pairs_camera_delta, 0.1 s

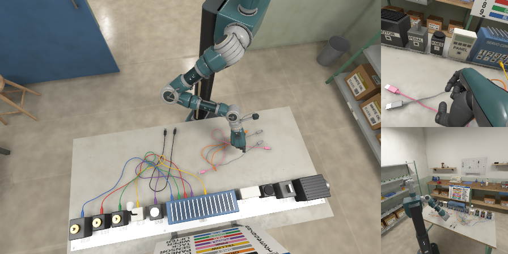R 297 92 1110, 40 32 86, -4 94 -33, 12, tips 17 28 106, 17 67 107, 7 43 74, -10 40 66, -21 39 60. Base. Camera 1142, 1 -39 -92

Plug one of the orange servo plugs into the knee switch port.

position x=+6 y=-21 z=+12 rotation rx=-1.3 ry=-5.2 rz=-13.3 grip=-1 thumb thumb_x=-1 thumb_y=+0 thumb_z=+0 index index_x=+0 index_y=+0 index_z=+0 middle middle_x=+0 middle_y=+0 middle_z=+0 ring ring_x=+0 ring_y=+0 ring_z=+0 little little_x=+0 little_y=+0 little_z=+0 | base forward=+0 left=+0 turn_left=+0.0
